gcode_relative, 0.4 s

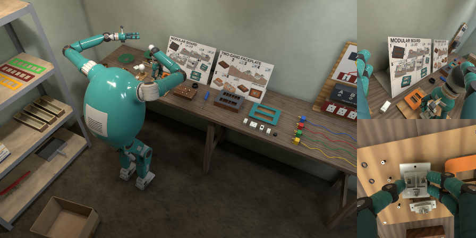R 474 11 888, 1 0 -100, 100 -8 1, 29, tips 0 -24 145, 12 22 146, -12 22 147. L 533 213 1163, 64 -76 -7, -70 -62 35, 126, tips 0 75 145, 12 -74 147, -12 -74 147. Base. Camera -862 -991 2171, 58 35 -73, 51 -86 0

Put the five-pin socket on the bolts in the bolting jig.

T1 G91 G1 X-0.7 Y-36.4 Z12.0 A0.0 B-0.1 C14.2 S14.5
